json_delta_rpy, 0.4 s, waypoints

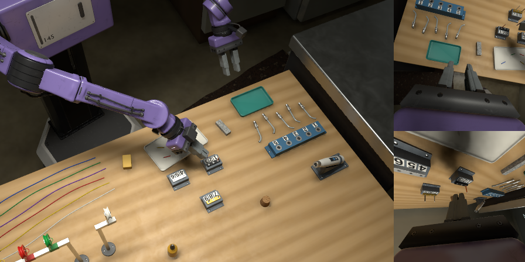R 665 120 84, 59 40 -70, -55 84 1, 2. L 501 373 141, 57 -10 -82, -17 -98 0, 29. Camera 1080 -311 1199, -37 36 -86, 63 78 5

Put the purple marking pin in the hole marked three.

{"right": {"position": {"x": 6.7, "y": 3.5, "z": -3.4}, "rotation": {"roll": -0.4, "pitch": -0.4, "yaw": 0.2}, "grip": 0.00}, "left": {"position": {"x": 0.3, "y": 0.1, "z": 0.3}}}
